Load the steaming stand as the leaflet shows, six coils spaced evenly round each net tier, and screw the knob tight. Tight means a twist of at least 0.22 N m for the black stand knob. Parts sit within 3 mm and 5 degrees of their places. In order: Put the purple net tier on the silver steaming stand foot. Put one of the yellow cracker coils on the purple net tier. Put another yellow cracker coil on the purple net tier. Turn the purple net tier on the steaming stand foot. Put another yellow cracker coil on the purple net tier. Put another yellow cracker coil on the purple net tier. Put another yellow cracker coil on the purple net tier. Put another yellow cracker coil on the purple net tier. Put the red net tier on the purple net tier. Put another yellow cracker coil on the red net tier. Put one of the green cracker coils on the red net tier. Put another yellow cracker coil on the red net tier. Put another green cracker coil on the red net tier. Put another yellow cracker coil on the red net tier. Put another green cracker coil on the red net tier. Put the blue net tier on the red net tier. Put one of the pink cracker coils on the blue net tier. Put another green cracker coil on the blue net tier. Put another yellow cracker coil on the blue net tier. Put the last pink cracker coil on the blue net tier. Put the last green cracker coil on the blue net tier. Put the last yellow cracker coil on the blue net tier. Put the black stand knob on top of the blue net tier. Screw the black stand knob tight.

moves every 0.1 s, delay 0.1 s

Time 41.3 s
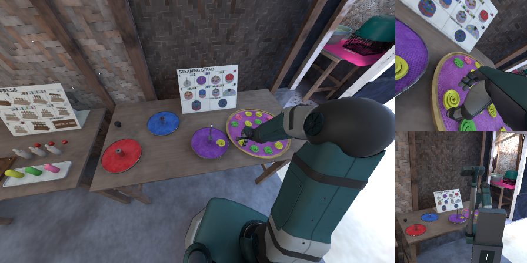C553 R570666362500600500518500598061t515509625i521585625m504585625e560541285 E524553

R500508500
hold
R500500500
R500500500500500500500
Rt500505500i500495500m500495500
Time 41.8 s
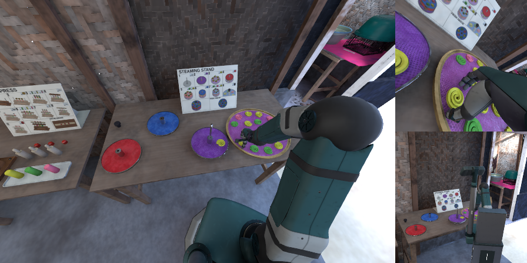C553 R571670362500600500518500598063t515508625i521586625m504586625e561543288 E524553

hold
Rt500505500i500495500m500495500
Rt500504500i500495500m500495500
Rt500504500i500495500m500495500
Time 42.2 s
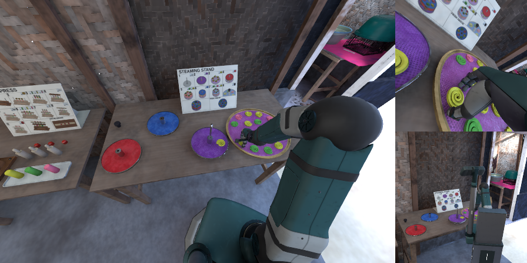C553 R571670362500600500518500598054t515512625i521581625m504581625e561543288 E524553

Rt500499500i500499500m500495500
Ri500501500m500495500
Rt500504500i500498500m501500500
Rt500510499i499495499m500500499
Rt500513498i499493499m500499499
Rm500497499
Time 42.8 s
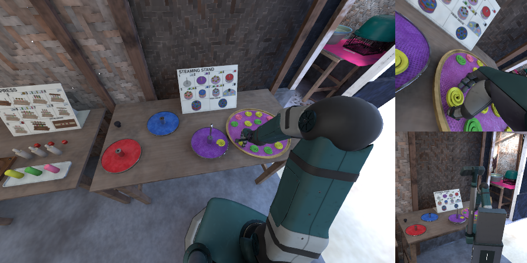C553 R571670362500600500518500598050t515513625i521579625m504578625e561543288 E524553

R500499500t501510499i500492500m500495500
R500493500
R500485500
R496475502500499500500
